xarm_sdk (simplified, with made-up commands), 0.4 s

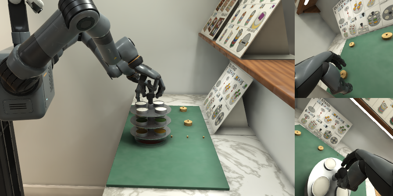R 540 -29 217, 0 0 -100, 97 -25 0, 38, tips 15 19 123, 26 73 124, 6 74 124, -14 42 57. L 556 265 101, 0 0 -100, -87 -50 1, 56, tips 17 -10 124, 27 -82 125, 6 -83 124, -13 -41 66. Base. Camera 344 -1139 561, 15 94 -31, 99 -16 0
right.set_servo_cartesian([540.2, -29.4, 216.7, -179.8, 0.1, 75.8])
right.set_gripper_position(337)
right.move_thumb(15.0, 18.9, 123.2)
right.move_index(25.9, 73.2, 123.9)
right.move_middle(5.6, 73.8, 124.0)
right.move_ring(-13.5, 42.4, 56.7)
left.set_servo_cartesian([555.7, 264.6, 101.0, 179.7, -0.1, -60.1])
left.set_gripper_position(496)
left.move_thumb(16.6, -10.1, 123.5)
left.move_index(26.8, -82.4, 124.5)
left.move_middle(5.6, -82.9, 124.5)
left.move_ring(-13.1, -40.6, 66.3)
base.move(0.0, 0.0, 0.0)

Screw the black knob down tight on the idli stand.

right.set_servo_cartesian([538.7, -30.4, 216.0, -179.7, -0.7, 122.2])
right.set_gripper_position(345)
right.move_thumb(15.4, 19.2, 123.1)
right.move_index(25.9, 74.2, 123.9)
right.move_middle(5.6, 74.3, 124.0)
right.move_ring(-13.4, 40.3, 64.0)
left.set_servo_cartesian([555.6, 264.4, 101.3, 179.7, 0.0, -60.0])
left.set_gripper_position(498)
left.move_thumb(16.8, -9.6, 123.5)
left.move_index(26.4, -82.3, 124.5)
left.move_middle(5.6, -83.3, 124.5)
left.move_ring(-13.2, -40.6, 66.4)
base.move(0.2, 0.0, 0.0)
